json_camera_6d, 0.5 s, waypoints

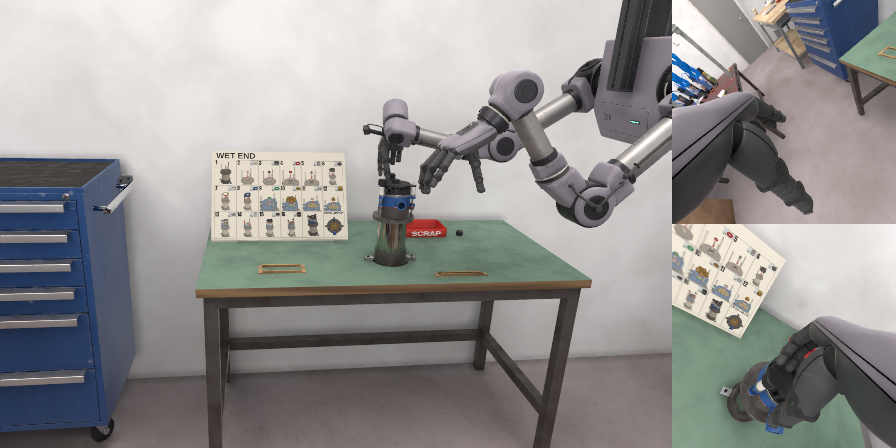R 150 -160 1671, -4 95 31, 2 -30 95, 54, tips 4 0 123, 22 69 125, 5 69 125, -11 40 66, -27 38 59. L 237 -76 1072, -4 95 30, 100 2 7, 96, tips 15 12 123, 26 -105 124, 5 -106 125, -16 -106 122, -40 -102 103. Base. Camera 653, 4 -95 -30
{"right": {"position": [0.150, -0.160, 1.671], "rotation": [-0.999, -0.042, 0.007, 0.019, -0.305, 0.952], "gripper": 0.054, "thumb": [0.004, 0.000, 0.123], "index": [0.022, 0.069, 0.125], "middle": [0.005, 0.069, 0.125], "ring": [-0.011, 0.040, 0.066], "little": [-0.027, 0.038, 0.059]}, "left": {"position": [0.237, -0.076, 1.072], "rotation": [-0.064, -0.303, 0.951, 0.997, 0.018, 0.073], "gripper": 0.096, "thumb": [0.015, 0.012, 0.123], "index": [0.026, -0.105, 0.124], "middle": [0.005, -0.106, 0.125], "ring": [-0.016, -0.106, 0.122], "little": [-0.040, -0.102, 0.103]}, "base": [0.000, 0.000, 0.000]}

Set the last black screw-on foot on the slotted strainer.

{"right": {"position": [0.153, -0.176, 1.673], "rotation": [-0.999, -0.034, -0.016, -0.005, -0.305, 0.952], "gripper": 0.031, "thumb": [0.015, 0.024, 0.125], "index": [0.022, 0.070, 0.125], "middle": [0.005, 0.070, 0.125], "ring": [-0.011, 0.040, 0.066], "little": [-0.027, 0.038, 0.059]}, "left": {"position": [0.235, -0.077, 1.072], "rotation": [-0.064, -0.304, 0.950, 0.997, 0.019, 0.073], "gripper": 0.096, "thumb": [0.015, 0.012, 0.123], "index": [0.026, -0.105, 0.124], "middle": [0.005, -0.106, 0.125], "ring": [-0.016, -0.106, 0.122], "little": [-0.040, -0.102, 0.103]}, "base": [0.000, 0.000, -0.001]}
